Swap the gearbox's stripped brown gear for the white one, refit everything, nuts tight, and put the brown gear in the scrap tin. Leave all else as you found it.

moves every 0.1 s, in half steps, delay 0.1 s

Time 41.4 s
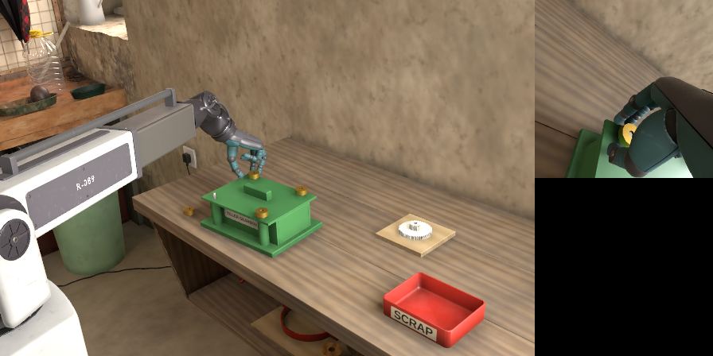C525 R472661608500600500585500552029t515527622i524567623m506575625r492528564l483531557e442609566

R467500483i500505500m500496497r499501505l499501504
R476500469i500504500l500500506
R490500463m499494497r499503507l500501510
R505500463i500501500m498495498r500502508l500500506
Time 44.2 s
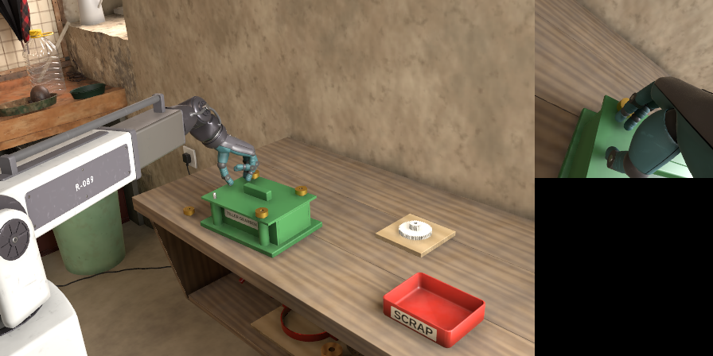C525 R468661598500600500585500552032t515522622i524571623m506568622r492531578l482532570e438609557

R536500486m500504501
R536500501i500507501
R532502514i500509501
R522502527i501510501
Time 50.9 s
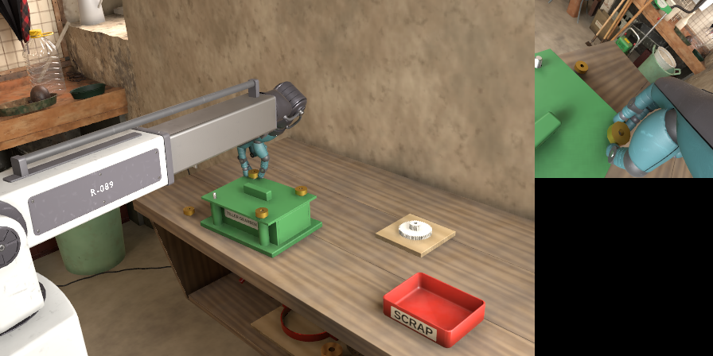C525 R477661605500600500422500562026t515526622i524566623m506566622r492528566l484531557e487608570

R501500498500598500500t500495500i499510499m500508500r499502505l500499504
R501498498502604501500t500497500i499510499m500508500r499501505l499500508
R500498500503604500500i499503499m500503500r499503509
R500498500501604498500r500502505
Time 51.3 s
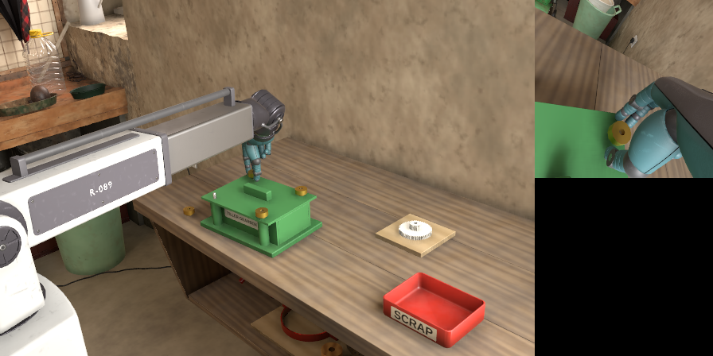C525 R477661605499600499481501598038t515522622i524575624m506574623r492529570l483530560e473608558

R498498499501604498500i500497500m500498500r500502505l500502507
R499498502501602498500r500501503
R499500502500602497500l500502505
R500500503500604497500
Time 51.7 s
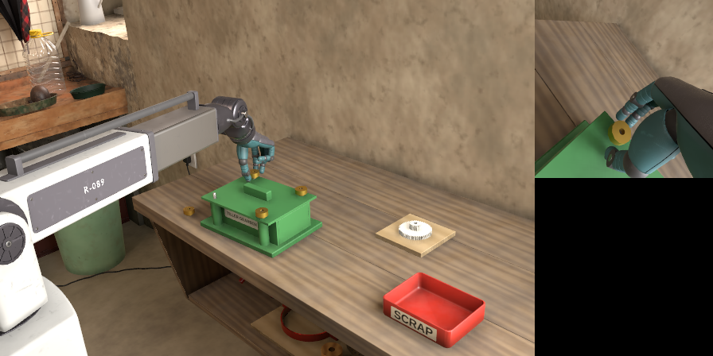C525 R477661605499600500556501583036t515522622i523574623m506573623r492531577l482531568e454608558

R502498501498604499500
R502498501498604499500
R502498501498606499500l500500501
R502498501498604499500
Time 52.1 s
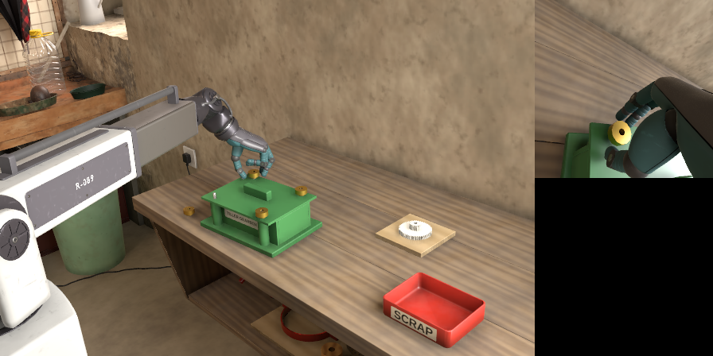C525 R477661605499600500598501519036t515522622i523573623m506573623r491531578l482532570e442608572

R502500501498596499500
R503500500498562499500
R503498500497522500500
hold
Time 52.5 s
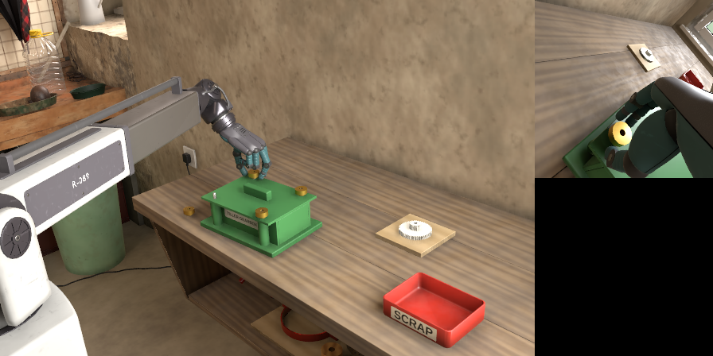C525 R477661605500600501591500459036t515522622i523573623m506573623r491531578l482532570e442609590

hold
Rt500502500i500498500m500499500
R501500498500498500500t500505500i500495500m500496500
Rt500505500m500496500
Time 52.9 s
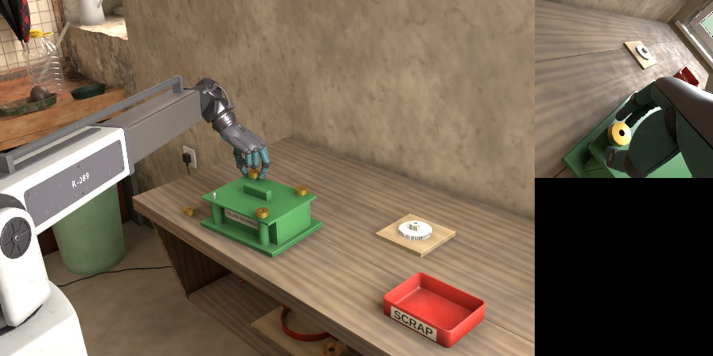C525 R477661605500600500589500455035t515523622i523572623m506573623r491531578l482532570e443608591

R501500498500498500500t500505500i500495500m500496500
R503500500500494500500t500505500i500495500m500496500
R503500500500490500500t500502500m500496500
R503500500500474500500t500503499i500499500m500499500
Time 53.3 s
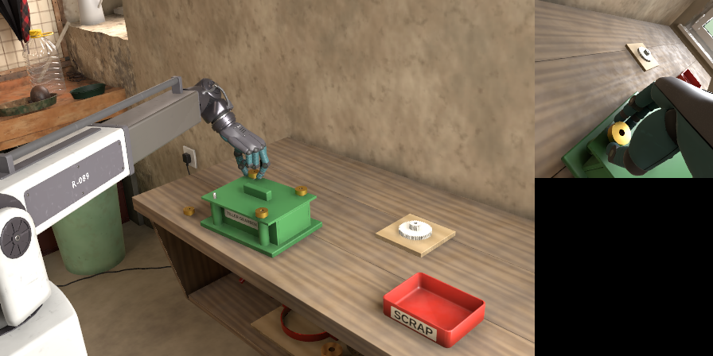C525 R477661605500600500591500459025t515527623i524567623m506567623r491531578l482532570e442608590

R501500498500452500500t500509497i500496499m500498499r500499497l501500498
R501500498500422500500t501514495i499493498m500496498r500499496l501499496
R501500498502398501500t501515495i499492498m500494498l502499496
R501498498502386501500t501515495i499491498m500493498r500499496l502499496
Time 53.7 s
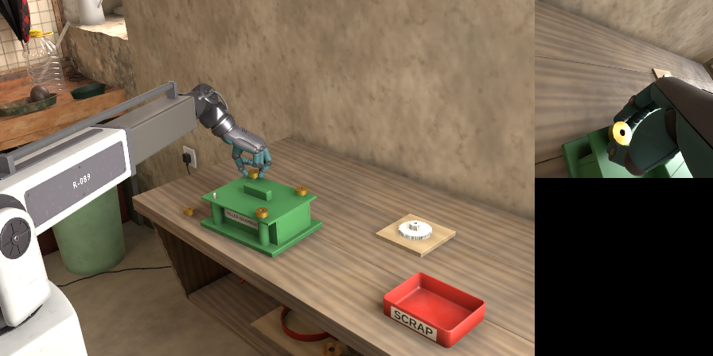C525 R477661605500600499600500503022t516529622i524567623m506567622r492531576l482532568e441609580

R501498498503384500500r500499496l502500496
R503498497503386500500t500514496r500499496l501499496
R504498498503390500500r500499496l501499496
R504498498502390501500r500499496l500499496
